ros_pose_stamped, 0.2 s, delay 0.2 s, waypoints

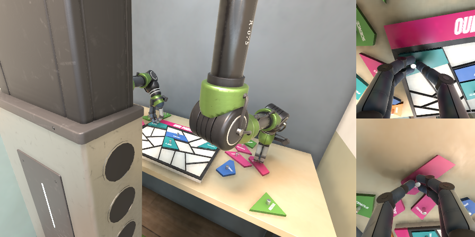R 469 -347 828, 0 0 -100, -100 3 0, 3, tips 0 -10 146, 12 10 147, -12 11 146. L 483 206 848, 0 -2 -100, -25 -97 2, 0, tips 0 8 146, 12 -9 147, -12 -9 147. Base. Camera -284 -296 1267, 83 40 -40, 46 -88 8
right_pose: {position: {x: 0.4691, y: -0.3475, z: 0.8276}, orientation: {x: -0.698, y: 0.716, z: 0.000, w: 0.001}}
right_gripper: {position: 0.0031}
right_thumb: {thumb_x: 0.0000, thumb_y: -0.0097, thumb_z: 0.1458}
right_index: {index_x: 0.0115, index_y: 0.0097, index_z: 0.1466}
right_middle: {middle_x: -0.0115, middle_y: 0.0114, middle_z: 0.1465}
left_pose: {position: {x: 0.4833, y: 0.2059, z: 0.8478}, orientation: {x: 0.992, y: -0.126, z: 0.001, w: 0.010}}
left_gripper: {position: 0.0002}
left_thumb: {thumb_x: 0.0000, thumb_y: 0.0084, thumb_z: 0.1456}
left_index: {index_x: 0.0115, index_y: -0.0091, index_z: 0.1468}
left_middle: {middle_x: -0.0115, middle_y: -0.0087, middle_z: 0.1467}
base: {forward: 0.0000, left: 0.0000, turn_left: 0.000}

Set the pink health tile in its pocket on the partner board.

right_pose: {position: {x: 0.4689, y: -0.3475, z: 0.8279}, orientation: {x: -0.698, y: 0.716, z: -0.001, w: -0.002}}
right_gripper: {position: 0.0000}
right_thumb: {thumb_x: 0.0000, thumb_y: -0.0099, thumb_z: 0.1456}
right_index: {index_x: 0.0115, index_y: 0.0048, index_z: 0.1466}
right_middle: {middle_x: -0.0115, middle_y: 0.0114, middle_z: 0.1462}
left_pose: {position: {x: 0.4833, y: 0.2071, z: 0.8447}, orientation: {x: 0.992, y: -0.126, z: 0.001, w: 0.009}}
left_gripper: {position: 0.0005}
left_thumb: {thumb_x: 0.0000, thumb_y: 0.0049, thumb_z: 0.1444}
left_index: {index_x: 0.0115, index_y: -0.0072, index_z: 0.1460}
left_middle: {middle_x: -0.0115, middle_y: -0.0070, middle_z: 0.1460}
base: {forward: 0.0002, left: 0.0001, turn_left: 0.000}
